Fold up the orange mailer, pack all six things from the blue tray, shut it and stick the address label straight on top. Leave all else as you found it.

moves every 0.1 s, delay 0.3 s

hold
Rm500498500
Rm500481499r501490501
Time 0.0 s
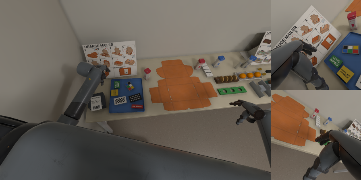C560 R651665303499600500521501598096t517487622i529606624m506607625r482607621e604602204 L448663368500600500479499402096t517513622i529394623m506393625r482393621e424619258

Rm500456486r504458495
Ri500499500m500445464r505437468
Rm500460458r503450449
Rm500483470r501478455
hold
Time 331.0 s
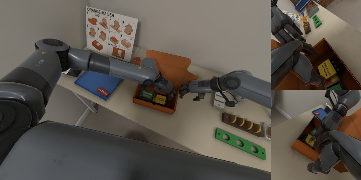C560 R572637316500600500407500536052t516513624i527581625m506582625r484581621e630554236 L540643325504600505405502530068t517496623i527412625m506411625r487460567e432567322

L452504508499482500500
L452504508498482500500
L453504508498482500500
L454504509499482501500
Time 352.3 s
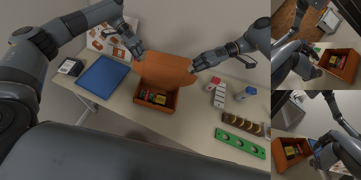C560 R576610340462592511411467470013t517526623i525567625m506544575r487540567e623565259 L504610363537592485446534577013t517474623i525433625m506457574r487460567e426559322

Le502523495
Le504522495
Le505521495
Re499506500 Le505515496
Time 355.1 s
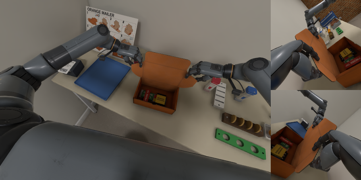C560 R573620336466591524420459543014t516524623i525567625m506544575r487540567e624581228 L504620358541591499410541514015t516476624i525433625m506457574r487460567e403579300

R494501496496517504500 L502501494494483500500t503496500
R494501497496518504500t503503500 L503501495494482499500t503496499
R494502497496518504500 L503501495495482499500t503496499
R493501497497517504500t503503499 L504501494495482498500t503496499e493502489
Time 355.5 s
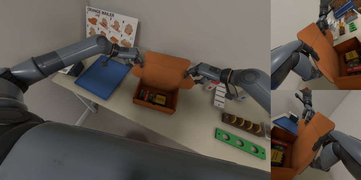C560 R571620335468591526436459565015t515523624i525567625m506544575r487540567e626575222 L504621356540591501409540487015t516476624i525433625m506457574r487460567e396574297

R492501497498517504500 L505500494496482498500e496518484
R492501498499518504500 L505500494496482498500i500501500e501534478
R493501499499519504500 L505500495497482498500e506543474
R494501499499519503500 L504500496497481498500
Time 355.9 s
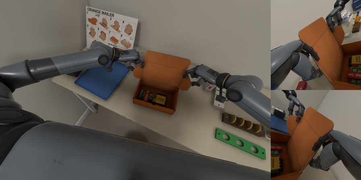C560 R569621333470591529457460581014t517525624i525567625m506544575r487540567e624578216 L506621354541591504417540461014t517475623i525432625m506457575r487460567e393574292

R494501499499519503500t502503500 L504500497498481498500t503496500
R494501500499519503500 L504500497498481498500
R494501500499519503500 L505501497498481498500
R494501500500519502500 L505501498498481498500t502497499
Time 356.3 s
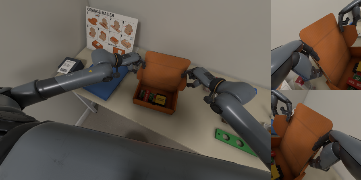C560 R566621333473590535482460590014t517525624i525567625m506544575r487540567e609599209 L508621351542590511431539439013t517475623i525433625m506457575r487460567e397592281

R494501500500518502500 L504500498499482498500
R495501500499511501500t502501500 L502500499499488499500t501498499
R498501500499504500500
Rt501500499 L500501501
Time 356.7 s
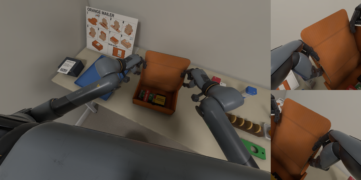C560 R564621333479589541509460591013t517527624i525568625m506544575r487540567e590612207 L510621350541589519452539422013t518474624i525433625m506457575r487460567e408608270

Ri500499499 Lt501498500
R500500500500499500500t501498499i500501499 L500500500500501500500t501501500i500498499
R501498499499493500500t502492500i501507500 L497497500500507501500t501508500i501491499
R502495499499486500500t501485500i501514500 L495495501500514501500t501514500i501486499
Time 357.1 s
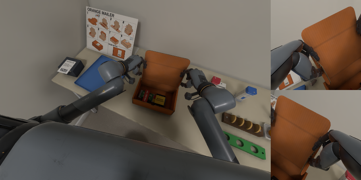C560 R563621333481589541515461591013t517526623i525568625m506544575r487540567e588614207 L510621350540589521457539418013t517474623i525433625m506457575r487460567e410610268

R502493499499483501500t501485500i501514500 L494493501499518501500t501514500i501490500
R502491499499482501500t501488500i501511500 L494492502498518500500t501511500i500496501
R503487499498482501500i501507500 L494488502498518499500t501507500i500500501
R504484499498482503500 L494485502497518499500i500501500
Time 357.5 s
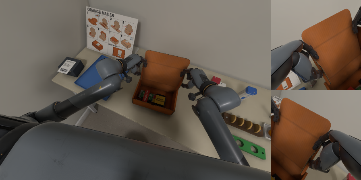C560 R563620333476590538502462592027t517516623i526576625m506544575r487540567e600607209 L509620350542590516446538425028t517483623i526422624m506457575r487460567e402600276

R507483499496483504500t500508500i500496500r500500499 L493483504494516500500t500501500i500501500
R510485499494485504500t499514500i499491500m500500498r500500498 L491485506492514501500t500498500
R513490499490488504500i499491500m500500497r500500497 L488490508489513503500t499495500
R515495498487489504500m500500497 L486495508487512505500t499495500
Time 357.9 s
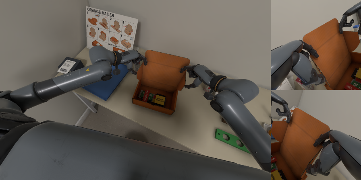C560 R564614332465590528478464591041t518507623i527585625m506544575r487540567e618589213 L507614351544590501428536441037t518493623i526421625m506457575r487460567e393579288

R516497498485489504500t500496500i500502500m500500502r500500502 L485497507486511506500t499496500
R516498497485490504500 L486498507486511506500
R515499500486492503500m500500502e504494521 L489499508487508506500
R513499504488496503500 L493500510489504505500
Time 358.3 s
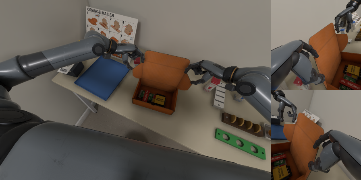C560 R570611330457590507463476590023t517520623i526576625m506544572r487540564e625576221 L501611353538590479417524450033t517488623i526421625m506457575r487460567e394569296

R510499511491503501500 L499500515492497505500
R506501517494509500500 L506501517495492504500
R501507518496507499500 L510506515498493503500
R497513516498501499500 L512513511500499502500
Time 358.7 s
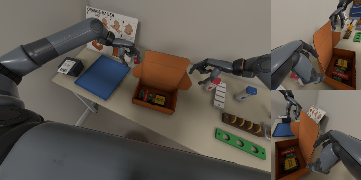C560 R576610331453587486457491590030t517514623i526579625m506544575r487540567e626574229 L497610356529587461411509454032t517487623i526421625m506457575r487460567e400569302

R493520514500493499500 L514520507500508501500
R491523511500487500500 L514523503500513500500
R493515506500490500500 L509515501500510500500
R497505501 L503505500
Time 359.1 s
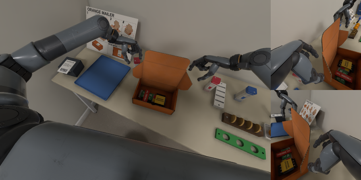C560 R576614338453587484461496592030t517514623i526579625m506544575r487540567e625577237 L501614362528587459414504450032t517487623i526421625m506457575r487460567e407572308

hold
hold
hold
hold
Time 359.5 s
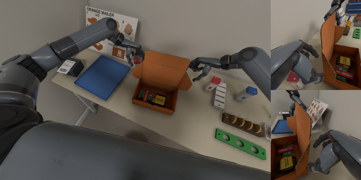C560 R573619339455587479451496587031t517514623i526579625m506544575r487540567e623580241 L504619362523587456408504460032t517487623i526421625m506457575r487460567e411574309

R501501502 L500501502
R501500501 L500501501
hold
hold
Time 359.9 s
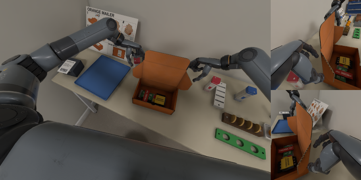C560 R573619340456587479451496587031t517514623i526579625m506544575r487540567e623580241 L504619362523587456408504460032t517487623i526421625m506457575r487460567e411574309

hold
hold
R493504500500498500500t500494500i501505500 L505503495501501499500t500506500i501494500
R485507500501497500500t500493500i501506500 L510506489
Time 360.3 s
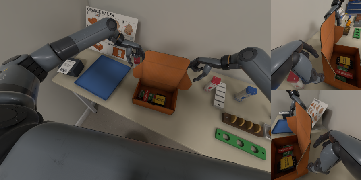C560 R574619340456587479451496587031t517514623i526579625m506544575r487540567e623580242 L504619363523587456408504460032t517487623i526421625m506457575r487460567e411575310

R484506497501503500500 L510505487501496499500e493500495
R488502495501511501500 L506502489501489499500
R491501492501515501500 L503500488501486499500
R491500492502516501500 L502500488500485498500
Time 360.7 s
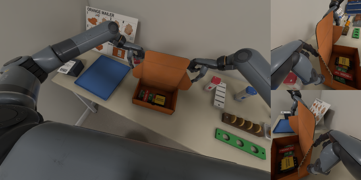C560 R569621339456587480451495587039t517508623i527584625m506544575r487540567e622582241 L507621359524587457409505459040t517492623i527415625m506457575r487460567e410575308

R491500493502516501500t500500501 L502500490500484498500
R493500495501516500500 L502501492501484499500
R494501495501516500500 L502501493501484499500
R494501495502514501500t501501500 L502500493501485498500t501500501
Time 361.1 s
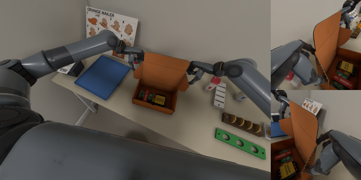C560 R566621337451587493472493596041t516507623i527585625m506544575r487540567e624581232 L508621355534587465420507440041t516493623i527415625m506457575r487460567e403574303

R496500496501509501500t502501500 L501499495501490498500
Rt502501500 Lt501499501
L501500500
R500501501500500500500 Lt502498500
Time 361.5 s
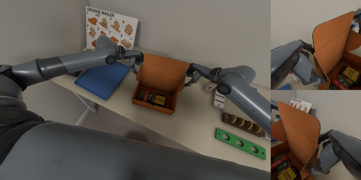C560 R563621336450587503491491599041t516507624i527585625m506544575r487540567e623583226 L509621353542587474434509425042t516494624i527415625m506457575r487460567e398575298

Rt502501500
hold
L500500500
L500500500t501498499
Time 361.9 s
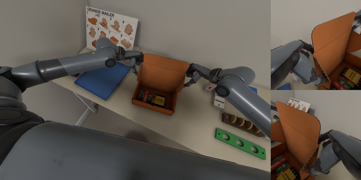C560 R563621336450587504492491599041t517507624i527585625m506544575r487540567e623583225 L510621353542587474434509425041t517493624i527415625m506457575r487460567e398575298

L500500499
Rt501501500
L500499499
hold
hold
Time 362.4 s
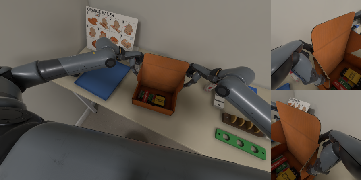C560 R563621336450587503492491599040t517507624i527585625m506544575r487540567e623583226 L509621353542587474434510425040t517492623i527415625m506457575r487460567e398575297

R497500502501506500500t500504500i499494500 L502499500500494500500t500494501i499505500
R494499503501512500500t500510500 L505499499500488500500i499511500
R493499501501515500500t500510500i499495500 L506499497501485499500t500495500i499506500
R494500501501515500500i500495500 L505500497501485499500t501495500i500505500
R495502501502515500500t501501500i500495500 L504502497501485499500t501499500i500501500
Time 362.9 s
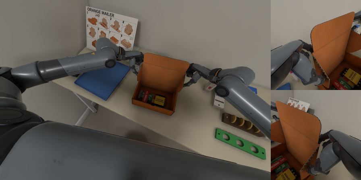C560 R563621336451587507497491600037t517509624i527582625m506544575r487540567e621586224 L510621353544587476439510422036t516490623i527418625m506457575r487460567e398577296

R496503501502516500500t501497500i500499500 L504503498501485499500t501498500
R495503499501516500500t502503500i500495500m500500499r500500499 L503504497501484499500t501496500
R495503499501514500500t502505500m500500498r500500498 L502504497501485500500e509523487
R496502500501509500500t502508499i500493499m500500497r500500497 L501503498500491500500t501491499i499511498m500500499r500500499
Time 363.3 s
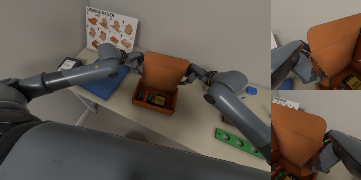C560 R561621337453587519519489598029t516514624i526575625m506544575r487540567e613597221 L512621352549586487457511411030t516486624i526424625m506457575r487460567e400588290

Rt501507499i499494499 Lt502482497i498520495m500500497r500500497
R499501501t500501500i500504500m500500502r500500502 L501501501500499500500t502480496i498522494
Rt501500501m500500503 Lt502489498i499512497m500500497r500500497
Ri500506501 Lt501495500i500506500m500500497r500500497
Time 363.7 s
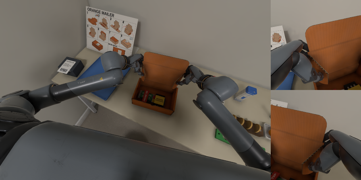C560 R560622337457586527534488593022t516518623i526570624m506544572r487540564e607603220 L513622352550586496472512405023t516481623i526428625m506457574r487460566e402594287

Ri500502501 Lt500500501i500502501m500500497r500500497
Lt500501501i500501501m500500497r500500497
Ri500499500 Lt500502500i500500501m500500497
R500500502t502501500 L501501501t500502500i500499500m500499499r500499499 B499500499
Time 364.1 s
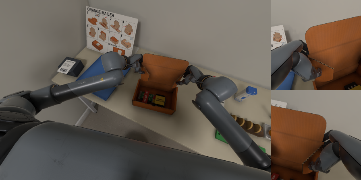C560 R560622337457586527534488593025t516518624i526575625m506544575r487540567e607603220 L513622352550586496473512405008t517471622i525438623m506457570r487460562e403594287

R500500504 L501501503t500502501i500499500m500499501r500499501 B497500499
R500500506 L501500505t501502501i500499500m500500503r500499502 B495500498
R500500507 L501500506i500499500m500500503r500500503 B493500498
R500501509 L501500508t501501500m500500503 B491500497
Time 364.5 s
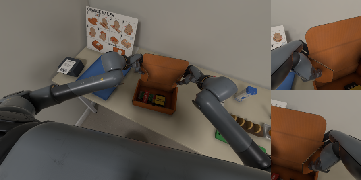C560 R560622338457586527534488593025t517518624i526575625m506544575r487540567e607603220 L513622352550586496472512405012t515474623i525436624m506456567r487459560e403594287

R501500510e502498511 L501500510500499500500m500500503r500501502 B490500496
R501500512500499500500 L502500511m500500503r500500502 B489500495
R501500514 L502500512r500500502 B487500495
R500500515 L501500514m500500502 B486500495
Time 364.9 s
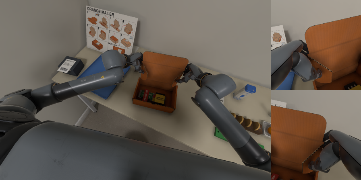C560 R560622341457586527534488593024t517518624i526575625m506544575r487540567e608603224 L513622355550586496473512405015t515477623i525434625m506456570r487459563e404593289

R499499516 L499500514500499500500 B485500495
R499500518500499500500 L499500515i500501500 B484500495
R499500518 L499500516500499500500r500500501 B484500495
R499499518t501500499 L499500516501499500500 B484500494
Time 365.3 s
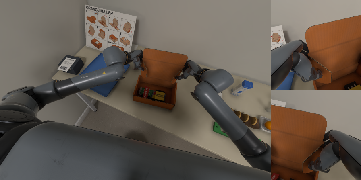C560 R560622347457586526533488594024t517518624i526575625m506544575r487540567e607603230 L513622361550586497473512404016t515477623i525433625m506456572r487459565e406593291

R499500519500499500500 L500500517500498500500t502500500m500500501 B483500494
R499500518 L499500516 B483500494
R498499517501499500500 L499500515500499500500 B484500495
R498499517 L498500515501499500500 B485500495
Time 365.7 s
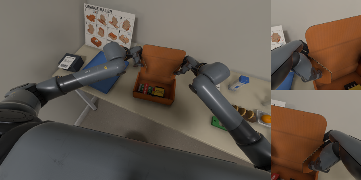C560 R560622355457586525532488594025t517518623i526575625m506544575r487540567e607603237 L512622368550586498475512404016t515477623i525433625m506456573r487459566e408592294

R498500516500499500500 L498500514 B486500495
R497499515t501501501 L498500513500499500500 B487500495
R497499514 L498500512 B488500496
R498500512500499500500 L498500511500499500500 B489500497
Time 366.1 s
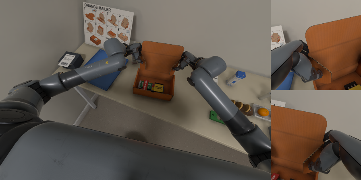C560 R559622363456586525530488595025t517518623i526575625m506544575r487540567e605603244 L511622375550586499477512404016t516477623i525433625m506456574r487459566e409591297

R497500510 L498500509 B491500497
R497500508t501501500 L498500507500499500500 B493500497
R498500507 L498500506 B495500498
R498500505 L499500504500499500500 B496500499
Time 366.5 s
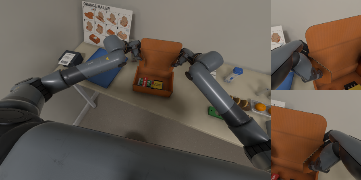C560 R558622368456586524529488595024t517518624i526575625m506544575r487540567e604602250 L511622379551586499478512403016t516478623i525433625m506456574r487459566e411590299

R497500502 L498500502
R497500501500499500500m500500501 L497500500
hold
L500500500
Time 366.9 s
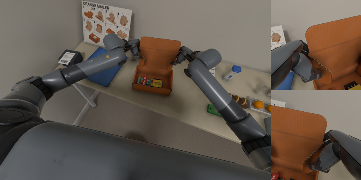C560 R557622371456586524529488595024t517519624i526575625m506544575r487540567e603602252 L510622382551586500479512403017t516478623i525433625m506456574r487459566e411590299

Rt501500500
hold
hold
R500500502499498501500t501505500i500495500m500500499 L500500501499501499500t501498500i500503500
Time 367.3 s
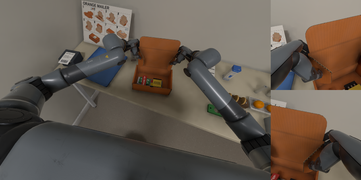C560 R557622371455586523528488595024t517519624i526575625m506544576r487540567e603602253 L509622382551586500479512403017t516478623i525433625m506456574r487459566e410590299

R501500504498497502500t500505500i499494500 L500500503497501499500t501492499i499507498m500500499r500500499
R501500506497496503500t500505500i499494500 L501500504496501499500t502486497i499514496m500500497r500500497
R501501506497496503500t501503499i500496499 L501500504496502499500t502484497i499516495
R501501506497496503500t501510498i499491497m500500498r500500498 L500500503496502499500t502486497i499515495m500500497r500500497
R501500505497496502500t502517496i499486496m500500497r500500497 L500500502497502499500t501488497i499512496m500500497r500500497
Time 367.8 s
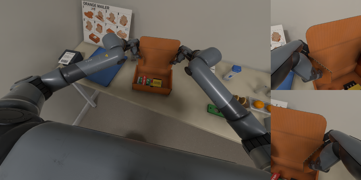C560 R557622372453586520525491596020t516521624i526571625m506544575r487540567e604600255 L509622382551586497478510403014t516476623i525435625m506456573r487459565e411589301

R502499505497496502500t502518496i499486496m500500497r500500497 L500500503497502499500t500495499i500506499m500500497
R502500505497496503500t502513497m500500497r500500497 L500500503496501499500t499498500i500502500m500500497r500500497
R502500505497496503500t501503500i500496500m500500497r500500497 L500500503496501499500t499497499m500500497
R501499505498496502500t500500501i500498500m500500497r500500497 L500500503497502499500t499496499i500503499m500500497r500499497
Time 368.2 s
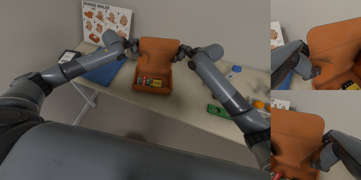C560 R557623374449585513519496598008t516529622i525563623m506544572r487540565e605597258 L510622383553584491475505403000t517467622i524444622m506456569r487459561e411586303

R501500505498496502500t500501500i500497500m500500497r500500497 L500501503497502499500t500495499m500500497
R501501506497496503500t501504499i500496499m500500497r500500497 L501501503496502498500i500504499m500499498
R501501506497496503500t501505499m500500497 L501501504496502498500r500499499
R501500506497497503500t500506499m500500497r500501498 L501501503497501499500
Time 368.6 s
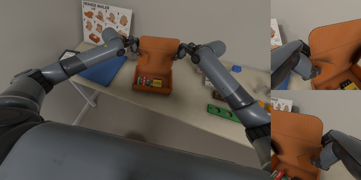C560 R557623376445583507513501599005t517531622i525561624m506544568r487540561e605594262 L510622385554583485473500404002t516468622i524443623m506456565r487459558e412585305

L501501502498501500500t500495499i500505499
R500500501m500501498r500501499 Li500506499
Ri500496499r500501499 Lt500492498i500507498
Rr500501499 Lt500490497i500508497
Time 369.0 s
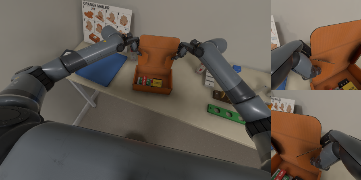C560 R558623378441581500508505600004t517531623i525560623m506544565r487541558e605592265 L510622386555581480471496404002t516468623i524443624m506455564r486457557e414583306

Rr500501499 Lt500488497i499510496
Rt501506499 Lt500488496i499511495
Lt500487496i499512495
Rt500506499 Lt500489496
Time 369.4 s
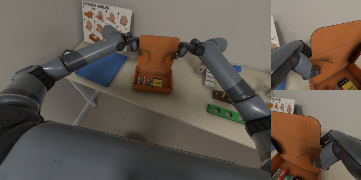C560 R558623378441581500508505600004t516531623i525559624m506545563r487542557e605592265 L510622386555581479471495404000t516466622i524444624m506455564r486457557e414583307

R499501499503498500500 L498501497502499499500t500488496i499512495
R498502495508495499500t500506498i500496499 L495502490507497498500t500487496
R497503490513494498500t501507498i500495499 L493503483512497498500
R497503485514494497500t501508498i500494499 L494504480513500498500
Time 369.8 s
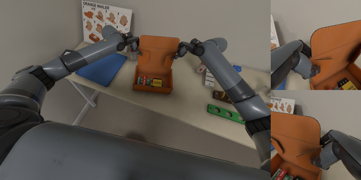C560 R557623378441581500508505600003t516532623i525559624m506545563r486543556e605593265 L510622386555581480471496404000t516464622i524446623m506455564r486457557e413584306

R498504482513495497500t501510497i500492497 L495505480513504499500
R498506482511495498500t501511496i499490496 L496507481512505499500
R498507483510495498500t501512496i499488495 L496508482511506500500
R498508483509494497500t501513496i499487495 L495509483510506500500
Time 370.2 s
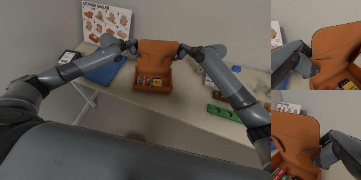C560 R556623374443582510499487599002t516533623i525559624m506545563r486543556e607596257 L508623380558581494473512404000t516463622i524446623m506455564r486457557e407590297

R499509483508493497500 L495511484509506501500
R499511484508493497500t501512496 L495512484509507501500
R500512485508494497500i499488496 L495513485509507501500t499487495
R500513485508494497500t500512496 L495514486509507500500
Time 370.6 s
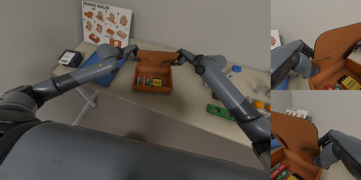C560 R555626366445582518490473596000t517537622i524556623m506545563r486543556e609598248 L507625372558581502465527410000t516464622i524446623m506455564r486457557e403593289

R500512488507494498500 L495513489507506500500
L495509495504503501500
R501504498
hold
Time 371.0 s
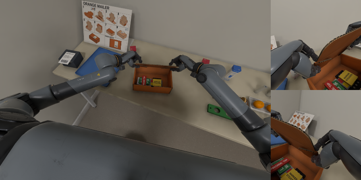C560 R555630360446581523481461590000t517537622i524555623m506545563r486543556e611598241 L506630365559580507457539418000t516464622i524445623m506455564r486457557e400594283

hold
R502503501t500508497i500493497 L496504503t499492497i499508497
R503505502498500500500t500501500i500499500 L496505504498500501500t500499500i500501500
R504506502497500500500t500499500i500501500 L495506504497500501500t500501500i500499500
R504506503497500500500t500499500i500501500 L496507505497500501500t500501500i500499500
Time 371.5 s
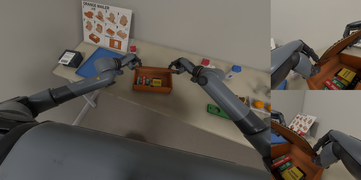C560 R554631359446580524479459589000t516537622i524556624m506545563r486543556e612598241 L506631364559580509456541420000t516464622i524445623m506455564r486457557e400595282

R503506503497500500500t500500499i500501499 L497506505t500501499i500499499
R502505503t500500499i500501499 L498505503498500500500t500500499i500499499
R502504502498500500500t501494500i501507500m500499503r500499503 L498504503498500500500t501506500i501493500m500501503r500501503
R502504502498500501500t501486500i502515501m500499507r500499505 L498504503498499500500t501513500i501485500m500501507r500502506
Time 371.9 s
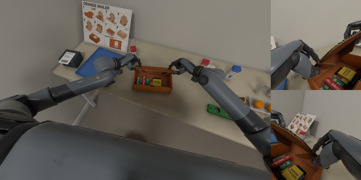C560 R556633359445581522480462590003t516532623i525559624m506545563r486543556e612597242 L505633365559581507456538419004t515468623i525441624m506455564r486457557e400593284

R502504502498501501500t501484501i501516501m500499508r500499505 L499504503498499500500t502515501i502484501m500501507r500502507
R502504502498501500500t500490500i501513500m500500507r500499506 L499504502498500500500t501509500i501487500m500500506r500501506
R502503501498500500500t500498501i501507500m500500505r500499505 L499503501498500500500t501502500i501493500m500500504r500500504
R502502501t500502500r500499504 L498503501t500499500m500500503
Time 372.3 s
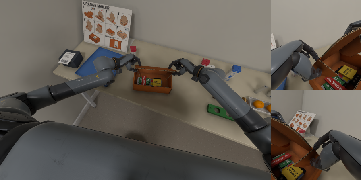C560 R557634360445581520480464591018t517523623i526571625m506544568r487542560e612597243 L504634366559581505457536417018t516478623i526429624m506457569r487459561e400593285

R501502501499501500500t501508500i500497500 L499501501499500500500t500493500i500503500
Rt501514498i499488499m500500498r500500499 Lt501485498i499514499m500500499r500500499
Rt501521495i498479496m500500497r500500497 L500500500t502477495i498523496m500500497r500500497
Rt502522494i498477495m500500497 Lt502476493i498525494
